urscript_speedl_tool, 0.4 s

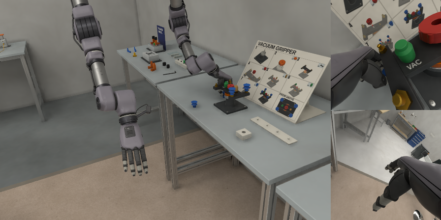R -140 597 782, 0 100 0, 23 0 -97, 96, tips 15 -12 123, 26 105 124, 5 106 125, -16 106 122, -40 102 103. L 266 613 1341, 0 100 0, -92 0 -40, 19, tips 15 -29 124, 22 -63 125, 5 -63 125, -12 -41 61, -27 -38 56. Base. Camera 640, -4 46 89, 100 8 0

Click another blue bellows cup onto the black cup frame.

speedl(in_tool([0.000, 0.000, 0.000, 0.00, 0.00, 0.00]), a=5) # right
rq_move(0) # right
set_thumb([0.000, 0.000, 0.000]) # right
set_index([0.000, 0.000, 0.000]) # right
set_middle([0.000, 0.000, 0.000]) # right
set_ring([0.000, 0.000, 0.000]) # right
set_little([0.000, 0.000, 0.000]) # right
speedl(in_tool([0.000, 0.002, -0.076, 0.00, 0.00, 0.02]), a=5) # left
rq_move(249) # left
set_thumb([0.000, -0.010, -0.004]) # left
set_index([0.000, 0.000, 0.000]) # left
set_middle([0.000, 0.000, 0.000]) # left
set_ring([0.000, 0.000, -0.005]) # left
set_little([0.000, 0.000, -0.003]) # left
set_base([0.000, 0.000, 0.000])
